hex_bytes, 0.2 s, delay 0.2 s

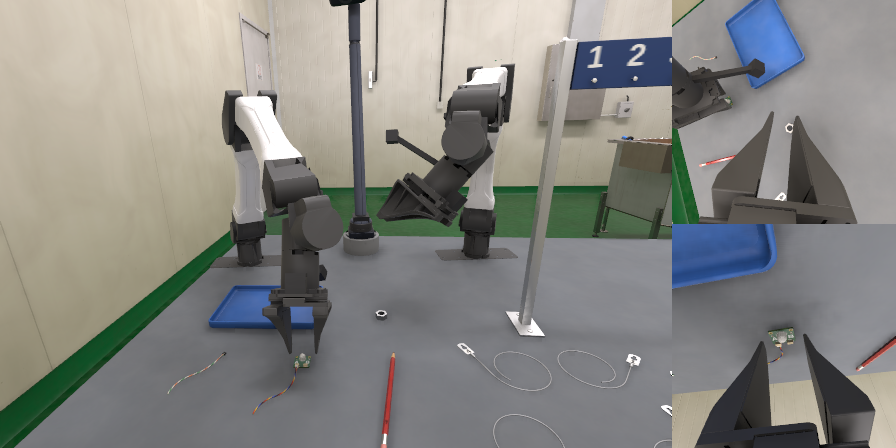R -63 346 452, -2 89 -45, 100 1 -3, 38. L 86 180 606, -63 78 5, 58 42 70, 21. Camera 369, -1 31 95, 100 3 0

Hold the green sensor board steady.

8167F88437FE816804961800800800800800800B7B
